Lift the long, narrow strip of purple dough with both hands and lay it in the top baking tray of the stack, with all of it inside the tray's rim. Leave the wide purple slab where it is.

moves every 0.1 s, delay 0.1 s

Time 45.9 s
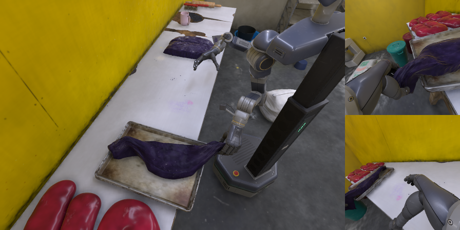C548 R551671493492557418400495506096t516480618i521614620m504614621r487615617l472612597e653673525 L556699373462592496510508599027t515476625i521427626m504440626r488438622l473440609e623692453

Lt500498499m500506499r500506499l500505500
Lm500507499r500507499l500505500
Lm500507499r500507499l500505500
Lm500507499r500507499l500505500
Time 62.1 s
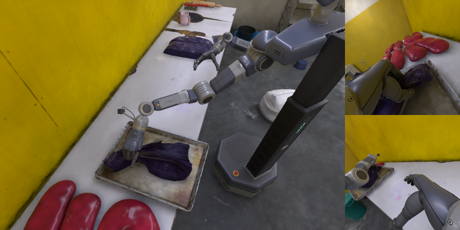C548 R550671494492557418400495506096t516480618i521614620m504614621r487615617l472612597e653673525 L446693359472593475517530594018t527485624i520448626m503456624r487453621l472395602e539659428

L515502481500498501500t489475495i500517493m501503498l500498499
R502499499 L513503485500498500500t488476496i500516493
L511503488500499500500t487478497i501516494
L510503491i503514495l500501501
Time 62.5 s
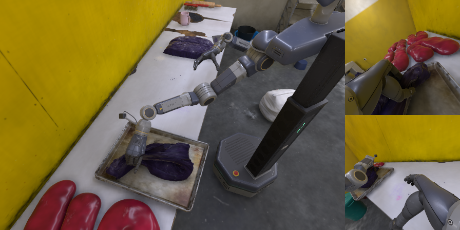C548 R551671494492557418400495506096t516480618i521614620m504614621r487615617l472612597e653673525 L450693353471592475513530595016t530484624i517449625m504457624r487453621l472394601e540660426

Lt487479497m500501499
hold
Lt486477497i499515494m500501500
Lt486475496i499516494
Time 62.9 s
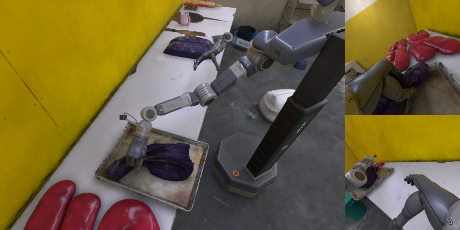C548 R551671494492557418400495506096t516480618i521614620m504614621r487615617l472612597e653673525 L451694352471592475512530595017t532485624i521448626m504458623r487453621l472395602e540660426

L508503497500502500500m501501499
L510503499500504500500
L512504501499506500500t484476496i493515494
L515505502499507500500i493514494
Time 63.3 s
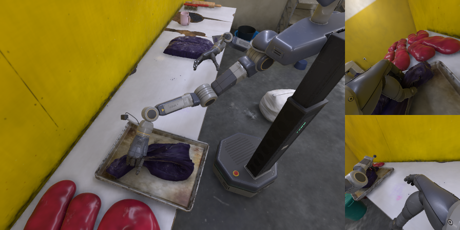C548 R550671494492557418400495506096t516480618i521614620m504614621r487615617l472612597e653673525 L452694353470592476514529595017t535486624i527449626m505459622r487453621l472395602e541662426

L516505501500507500500t484475496i495516493
L515506500500506500500t484476496i500517493m500502499
L512506499t483478496
Lt483481497
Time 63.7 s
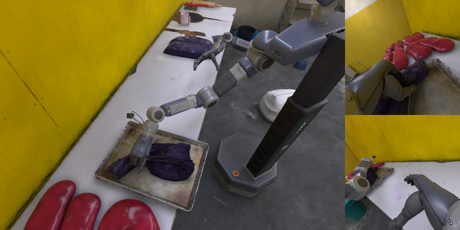C548 R550671494492557418400495506096t516480618i521614620m504614621r487615617l472612597e653673525 L455694354468592478521530593013t535480623i517446626m505456624r487453621l472395602e545668429

Lt483483498i503517494m499503499
Lt482485498i503516494
L502499499500500500500t482485498i501516494m500502499
Li497515494
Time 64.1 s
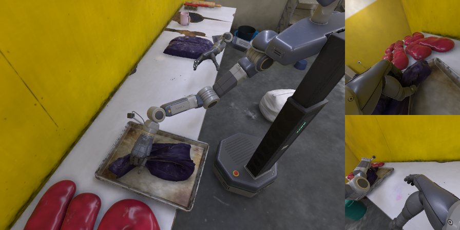C548 R550671494492557418400495506096t516480618i521614620m504614621r487615617l472612597e653673525 L455694354469592478521530593014t536482623i522448626m504457623r487453621l472395602e545668429

hold
L506501498
hold
L502498500500500500500
hold
